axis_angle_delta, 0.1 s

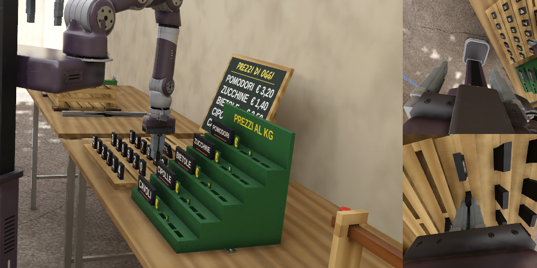R 377 -260 71, 0 0 -100, -70 71 -1, 9. L 318 147 454, 0 0 -100, 0 -100 0, 94. Base. Camera -1201 -1001 545, 91 34 -22, 37 -92 9

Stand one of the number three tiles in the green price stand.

right position: 0.0 0.0 1.0; rotation: -0.58 -0.68 0.44 0.1; gripper: 0.0
left position: 0.0 0.0 0.0
base: 0.0 0.0 0.0
